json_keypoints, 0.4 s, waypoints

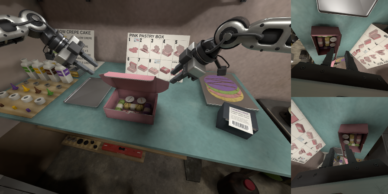R 517 -24 211, 31 51 -80, -94 0 -35, 34. L 518 324 213, 30 -52 -80, 94 0 35, 34. Base. Camera 122 15 438, 74 14 -66, 18 -98 0
{"right": {"points": [480.6, -86.2, 307.4, 542.4, -24.6, 220.8, 492.2, -24.3, 201.8]}, "left": {"points": [482.3, 386.8, 308.9, 543.7, 324.3, 222.5, 492.9, 324.5, 203.3]}, "base": [0.0, 0.0, 0.000]}

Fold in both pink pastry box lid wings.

{"right": {"points": [485.9, -66.2, 271.2, 550.6, -4.5, 187.1, 503.2, -4.2, 166.7]}, "left": {"points": [488.3, 365.9, 272.6, 552.4, 303.6, 188.5, 505.6, 303.8, 168.2]}}
